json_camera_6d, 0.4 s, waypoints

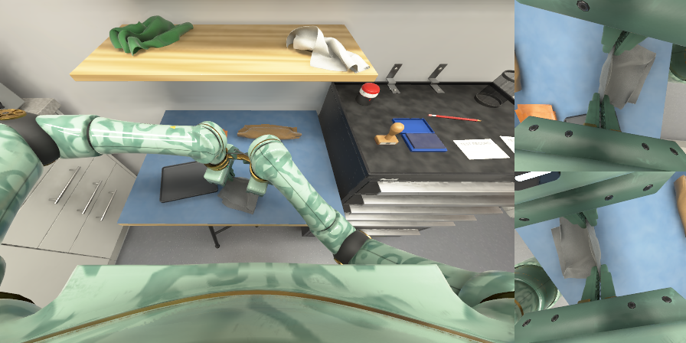R -4 36 550, -14 31 94, 27 -90 34, 4. L -88 16 565, 12 38 92, -29 90 -34, 5. Base. Head 0 58. Camera 1382, 0 -53 -85
{"right": {"position": [-0.004, 0.036, 0.550], "rotation": [-0.952, -0.303, -0.039, 0.273, -0.900, 0.339], "gripper": 0.004}, "left": {"position": [-0.088, 0.016, 0.565], "rotation": [0.951, 0.222, -0.214, -0.286, 0.897, -0.338], "gripper": 0.005}, "base": [0.000, 0.000, 0.000], "head": [-0.001, 1.013]}

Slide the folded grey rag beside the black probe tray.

{"right": {"position": [-0.001, 0.016, 0.520], "rotation": [-0.976, -0.194, -0.095, 0.172, -0.963, 0.207], "gripper": 0.007}, "left": {"position": [-0.087, 0.000, 0.533], "rotation": [0.975, 0.156, -0.158, -0.187, 0.960, -0.207], "gripper": 0.000}, "base": [0.000, 0.000, 0.000], "head": [-0.001, 1.012]}
